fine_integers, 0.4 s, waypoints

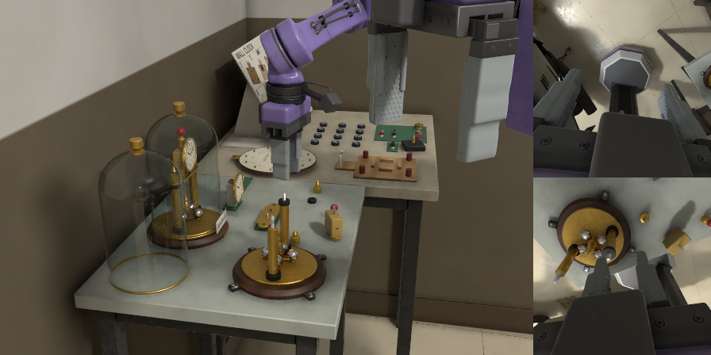R 378 -397 173, 0 0 -100, -81 -59 0, 33. L 531 126 414, 0 0 -100, 0 -100 0, 94. Base. Camera 836 473 551, -40 -84 -37, -90 44 -2
37840,-39674,17327,27957,-14285,96,3307,53128,12576,41397,31413,5,-6,9400,0,0,0

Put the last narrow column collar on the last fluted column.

26891,-52489,12264,27946,-14281,64,3267,53109,12531,41415,31423,3,7,9400,7,0,-2
